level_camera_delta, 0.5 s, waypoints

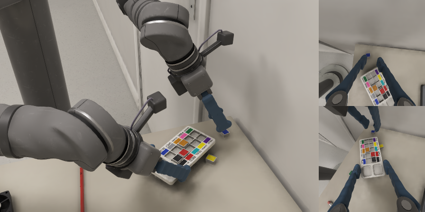R 2 507 477, 43 75 50, 76 0 -65, 75. L 121 483 585, 46 88 7, 23 -5 -97, 33. Camera 1350, -1 61 79, 100 2 0

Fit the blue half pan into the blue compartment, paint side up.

R500500500500500500491 L517518516507474496500
